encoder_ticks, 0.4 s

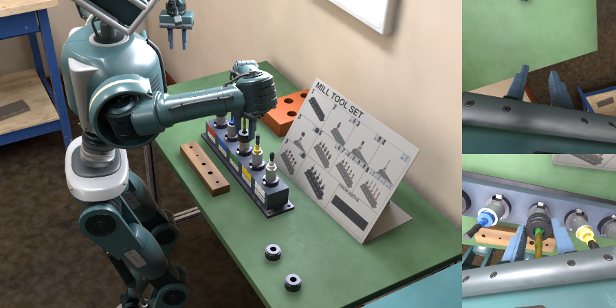R joints 105 17 -113 107 -81 69 47, 385 -23 963, 0 0 -100, 62 -79 0, 41. L joints 114 109 -102 128 -90 103 -88, 258 449 1027, -1 0 -100, -95 30 1, 34. Torso joints 431. Base. Camera 35 -1441 2014, 17 77 -61, 98 -21 0
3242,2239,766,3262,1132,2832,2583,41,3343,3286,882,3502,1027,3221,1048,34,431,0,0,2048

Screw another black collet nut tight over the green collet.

3262,2230,743,3265,1143,2812,3138,30,3343,3285,882,3502,1028,3221,1049,34,431,0,0,2048
